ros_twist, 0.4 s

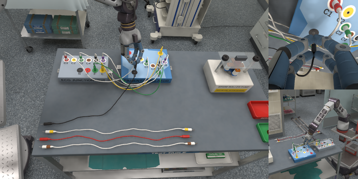R 957 -34 111, 7 -37 -93, 98 20 -1, 0, tips 18 -4 147, 18 6 147, -18 9 147, -18 -7 147. Base. Camera 705 -570 767, 25 49 -84, 93 -35 8

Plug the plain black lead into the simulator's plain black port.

twist: {linear: {x: -0.001, y: 0.003, z: -0.026}, angular: {x: -0.02, y: 0.00, z: 0.00}}
gripper: {position: 0.000}
thumb: {thumb_x: 0.000, thumb_y: 0.000, thumb_z: 0.000}
index: {index_x: 0.000, index_y: 0.000, index_z: 0.000}
middle: {middle_x: 0.000, middle_y: 0.000, middle_z: 0.000}
ring: {ring_x: 0.000, ring_y: 0.000, ring_z: 0.000}
cmd_vel: {linear: {x: 0.000, y: 0.000}, angular: {z: 0.000}}
